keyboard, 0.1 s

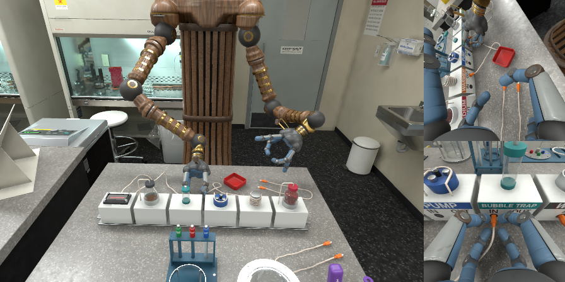R -63 764 892, -2 57 -82, -70 58 42, 31, tips 0 -26 179, 25 0 178, 0 25 178, -25 0 178. L 290 647 1050, -74 65 -19, -31 -7 95, 35, tips 0 27 162, 146 0 158, 0 -27 163, -145 0 158. Base. Camera 812, 1 47 88, 100 -2 0

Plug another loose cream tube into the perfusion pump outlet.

R> r9 w6 x1 L> a1 f5 w2 k1 e2 l4
